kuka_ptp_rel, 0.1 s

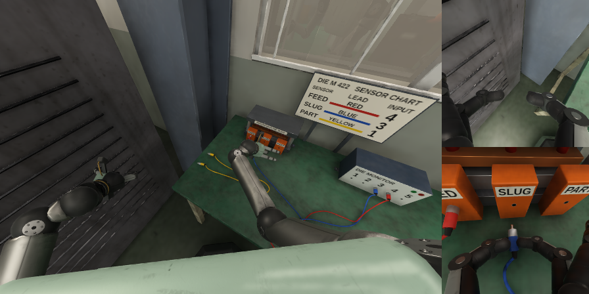R joints 20 -8 -13 75 68 -46 71, 649 -290 32, 48 -51 -71, -64 -76 12, 7, tips 0 -16 129, 23 103 128, 0 9 131, -23 104 128. L joints -23 32 23 135 -52 -52 155, 476 370 167, 75 6 -66, 0 -100 -9, 31, tips 0 25 129, 23 -102 129, 0 -24 131, -23 -103 129. Torso joints 768. Base. Camera 129 -6 719, 63 -6 -77, -9 -100 0

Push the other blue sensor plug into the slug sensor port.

R: PTP_REL {A1 0.30, A2 -0.06, A3 0.15, A4 -0.06, A5 0.48, A6 -0.38, A7 -0.43}
R: GRIP(0.0)
L: GRIP(31.7)
